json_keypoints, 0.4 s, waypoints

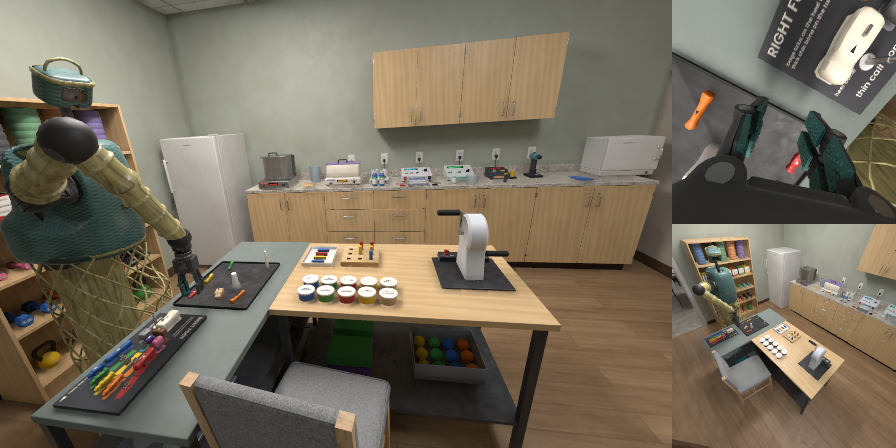R 524 -130 98, 1 0 -100, -98 -19 -1, 51. Base. Camera 1313 -1060 712, -16 93 -33, 99 15 -6
{"arm": {"points": [522.8, -129.9, 218.3, 558.3, -123.7, 98.5, 488.8, -136.9, 98.1]}, "base": [0.0, 0.0, 0.000]}

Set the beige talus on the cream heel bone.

{"arm": {"points": [557.4, -34.2, 197.3, 593.8, -20.9, 77.6, 522.6, -47.1, 77.1]}}
